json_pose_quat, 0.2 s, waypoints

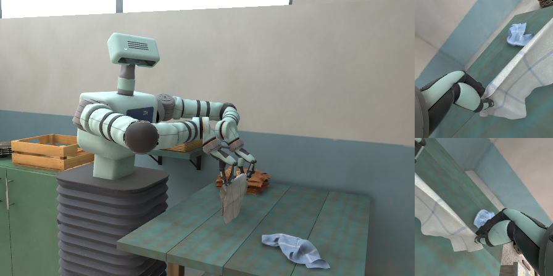R 495 -66 967, 0 0 -100, 100 -1 0, 0, tips 12 33 105, 18 43 106, 4 41 106. L 500 140 934, 0 -1 -100, -100 3 -1, 0, tips 13 -29 105, 19 -39 104, 4 -38 105. Base. Camera 926 -1256 1324, -39 91 -16, 92 40 3
{"right": {"position": [0.495, -0.066, 0.967], "rotation": [0.001, 0.711, 0.703, -0.002], "gripper": 0.000, "thumb": [0.012, 0.033, 0.105], "index": [0.018, 0.043, 0.106], "middle": [0.004, 0.041, 0.106]}, "left": {"position": [0.500, 0.140, 0.934], "rotation": [0.001, 0.696, -0.718, 0.005], "gripper": 0.000, "thumb": [0.013, -0.029, 0.105], "index": [0.019, -0.039, 0.104], "middle": [0.004, -0.038, 0.105]}, "base": [0.000, 0.000, 0.000]}

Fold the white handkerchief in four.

{"right": {"position": [0.493, -0.066, 0.968], "gripper": 0.001, "thumb": [0.013, 0.044, 0.102], "index": [0.017, 0.035, 0.103], "middle": [0.004, 0.038, 0.104]}, "left": {"position": [0.497, 0.148, 0.952], "rotation": [0.002, 0.698, -0.716, 0.000], "thumb": [0.013, -0.039, 0.102], "index": [0.017, -0.033, 0.102], "middle": [0.003, -0.036, 0.104]}}
